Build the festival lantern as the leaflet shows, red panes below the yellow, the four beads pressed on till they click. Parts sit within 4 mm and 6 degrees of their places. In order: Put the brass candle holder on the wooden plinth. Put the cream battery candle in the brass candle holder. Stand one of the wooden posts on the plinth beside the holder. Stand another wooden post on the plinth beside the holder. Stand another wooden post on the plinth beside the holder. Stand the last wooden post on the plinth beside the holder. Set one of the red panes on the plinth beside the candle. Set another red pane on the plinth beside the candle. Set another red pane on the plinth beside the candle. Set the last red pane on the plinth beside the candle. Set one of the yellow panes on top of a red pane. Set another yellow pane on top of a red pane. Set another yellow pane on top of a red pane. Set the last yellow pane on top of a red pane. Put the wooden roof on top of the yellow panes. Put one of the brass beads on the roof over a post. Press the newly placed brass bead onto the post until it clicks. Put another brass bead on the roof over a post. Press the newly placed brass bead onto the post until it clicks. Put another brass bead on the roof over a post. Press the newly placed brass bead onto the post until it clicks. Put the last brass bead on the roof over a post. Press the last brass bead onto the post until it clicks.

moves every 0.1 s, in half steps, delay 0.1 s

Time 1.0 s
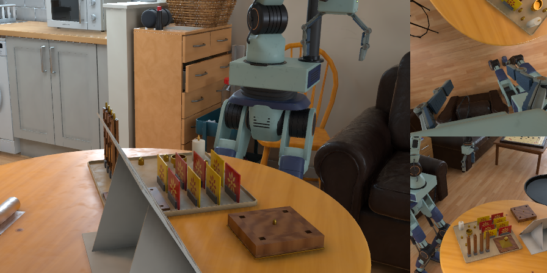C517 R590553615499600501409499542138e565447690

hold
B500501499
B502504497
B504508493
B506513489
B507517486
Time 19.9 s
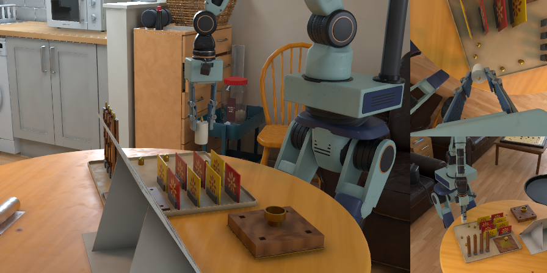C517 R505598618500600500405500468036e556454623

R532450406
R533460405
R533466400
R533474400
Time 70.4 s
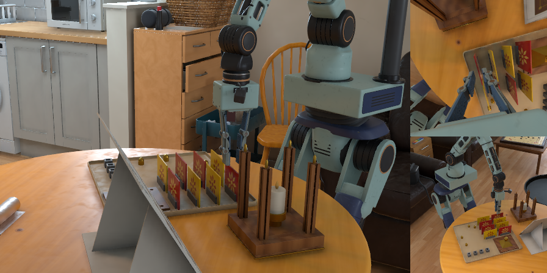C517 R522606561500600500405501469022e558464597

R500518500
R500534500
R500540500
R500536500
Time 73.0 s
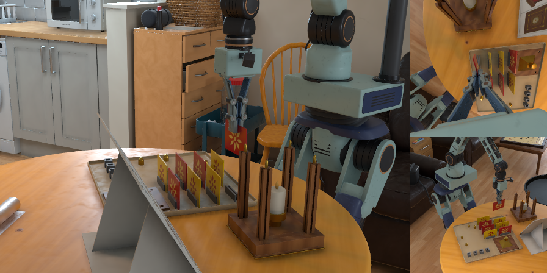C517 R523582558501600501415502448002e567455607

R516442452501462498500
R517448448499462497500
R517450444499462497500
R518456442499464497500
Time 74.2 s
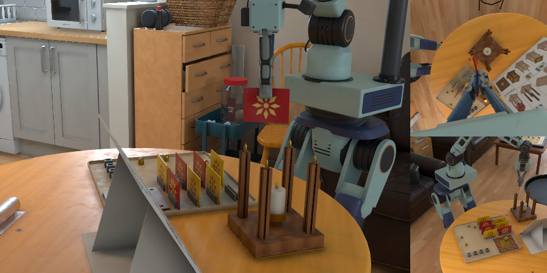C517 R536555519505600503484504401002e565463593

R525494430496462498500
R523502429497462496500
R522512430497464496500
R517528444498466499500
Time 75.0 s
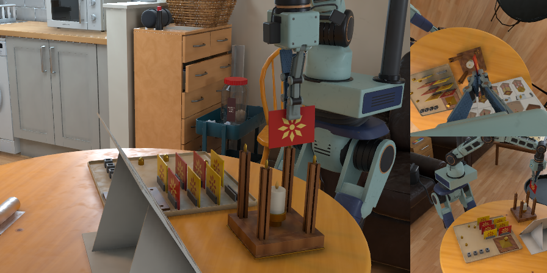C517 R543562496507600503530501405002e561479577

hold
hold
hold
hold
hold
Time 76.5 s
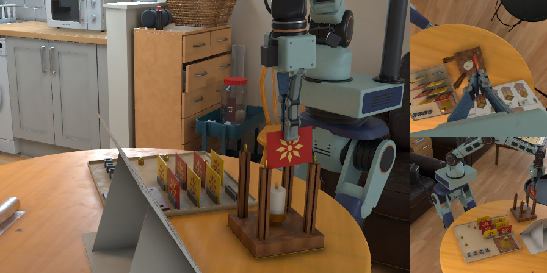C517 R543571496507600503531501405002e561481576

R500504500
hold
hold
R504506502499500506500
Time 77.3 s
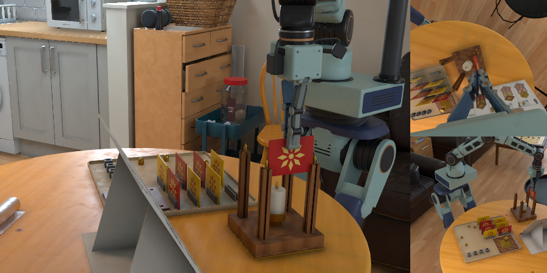C517 R545576496501600501531501405002e564478576

R501576498
R500588500
R500588500
R500580500
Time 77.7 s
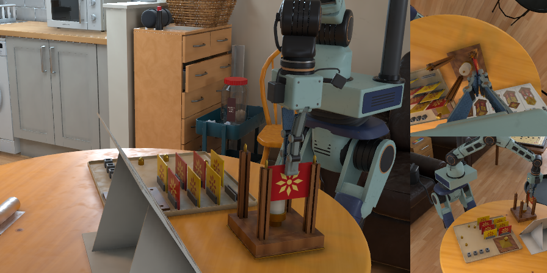C517 R545593496500600502531502405002e562485571

R500572500
R500552500
R500532500
R500514500
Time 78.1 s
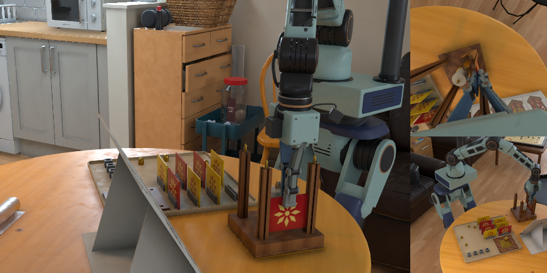C517 R545606496500600501531501405002e561491568

R499504502
hold
R500500500
R500500500500500500512
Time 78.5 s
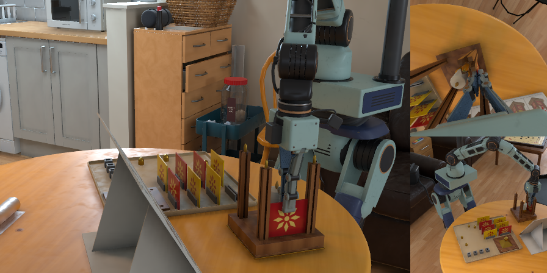C517 R545608496500600501531501405002e561491568

hold
hold
hold
hold
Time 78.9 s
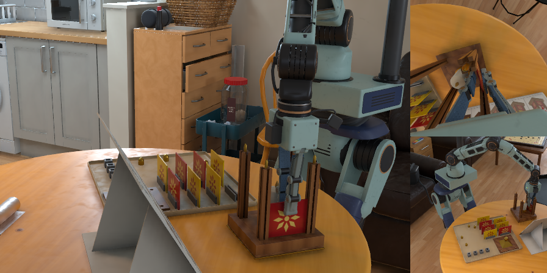C517 R545608496500600501531501405018e561491568

hold
R500476500
R500448500
R500420500
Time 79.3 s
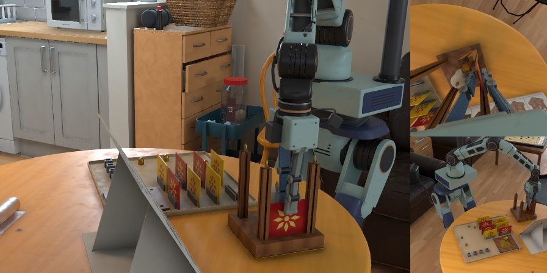C517 R545604496500600501531501405018e561488570

R500404500
R501398498
R502408501
R499434502501504498500
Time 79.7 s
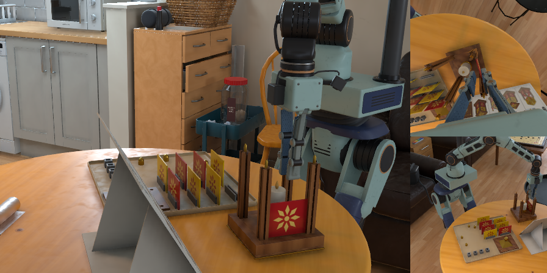C517 R545584496500600500531500405018e563480576

R495454504500508500500
R483462516502518501500
R470464527502528501504
R455472540500534500500
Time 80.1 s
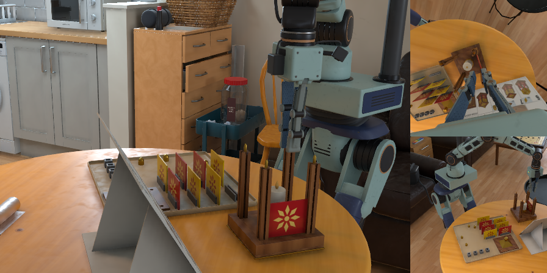C517 R542573498499600501522501402018e563475580

R446486549501536498500e494476529
R441496553501538498500
R441504553500538500500
R441510553500538500500
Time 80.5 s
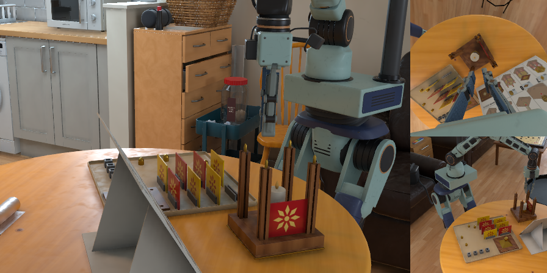C517 R531571509500600501494501400022e561470586

R440512552502538501500
R443518550502536501500
R445520551500536500500
R441522553500538500500
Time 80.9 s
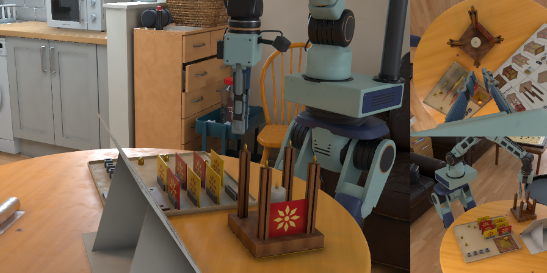C517 R519574520500600501467501406022e558469590

R444524552500538500500
R446530549500538500500
R446532549500538500500
R447532547500536500500
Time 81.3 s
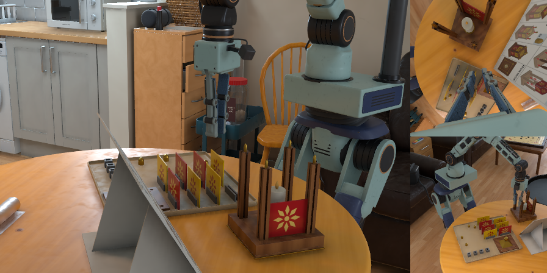C517 R507580531501600500441501419022e553469592

R446536549502536501500
R450542546502538501500
R451544543500538500500
R455548540499538502500
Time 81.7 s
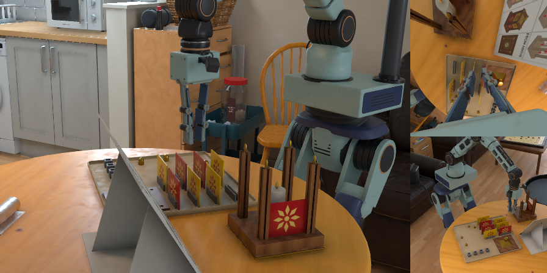C517 R495588541501600501421501439022e548473593

R458554539499538502500
R470558527500534500500e480528486
R479556519500530500500e485530481
R489544508499518502500
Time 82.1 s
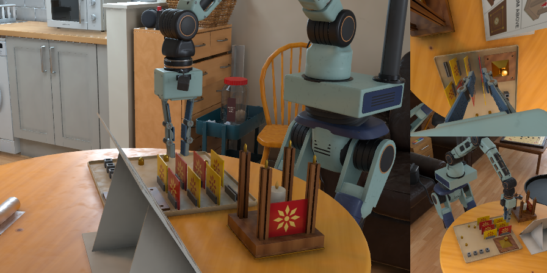C517 R488600548501600501407501462022e543479591

R495532504499510502500
R499516502
hold
hold
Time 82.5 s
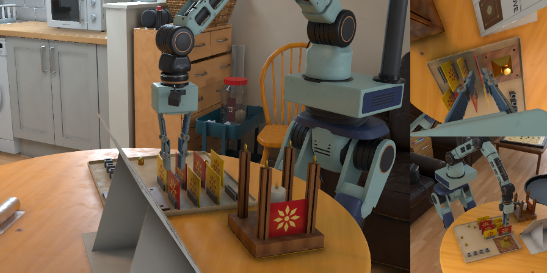C517 R487606549501600500405501469022e542481590

hold
R498518499
R498536499
R498544499
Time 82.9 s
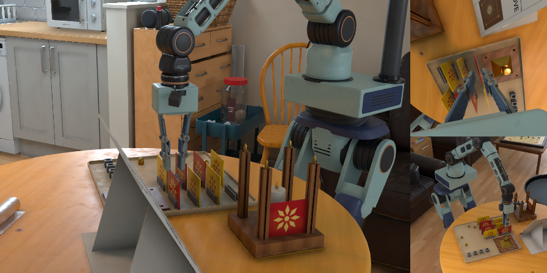C517 R487608549500600500405500469022e541483589

R500536500
R500520500500500500500
hold
R500500500
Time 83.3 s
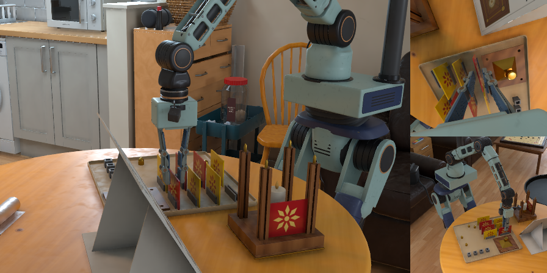C517 R486614549501600500405501469022e539486587

R502500501500500500478
hold
hold
hold
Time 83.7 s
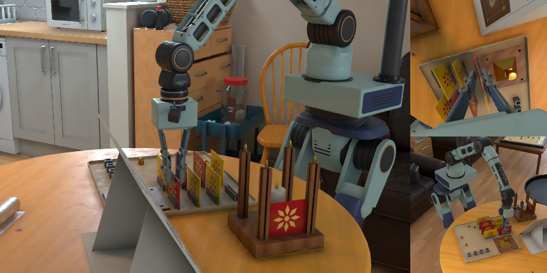C517 R487614549501600500405501469005e539486587

hold
hold
hold
hold
R500478500
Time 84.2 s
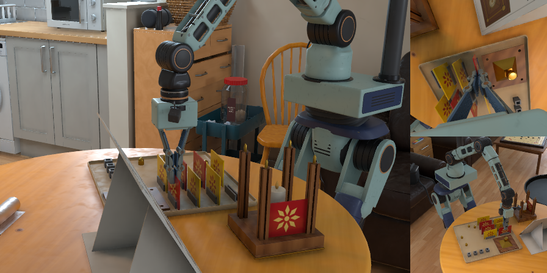C517 R487614549501600500405501469002e539486587

R500454500
R503434499
R506426496
R511414492
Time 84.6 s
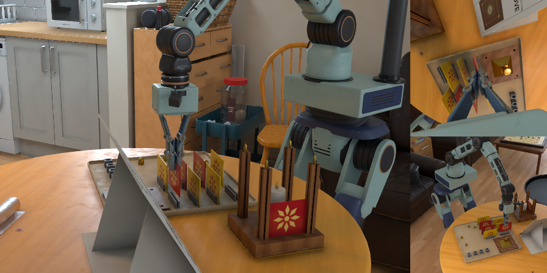C517 R487602549500600500405500469002e543479591

R519404489498500499500
R531404484
R542408479499500497500
R552414473499500497500
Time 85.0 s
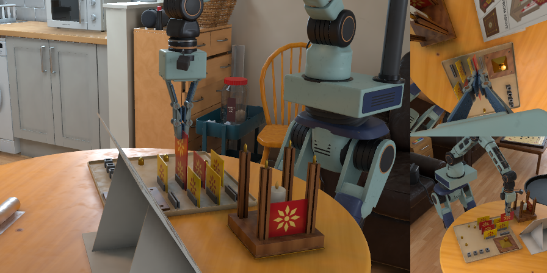C517 R493581546501600499405500469002e552468596

R558422469
R567430465498500499500
R574436461
R577442459499500497500
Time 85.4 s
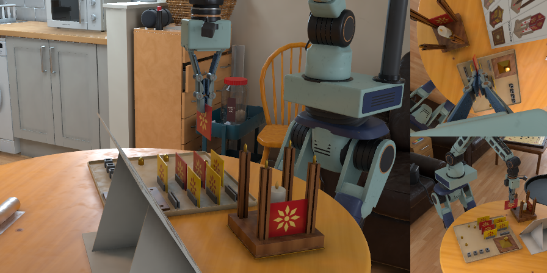C517 R507565538501600497405500469002e562461599

R581450456
R584460455498500499500
R588468455498500499500e543486499
R589474453e540490496
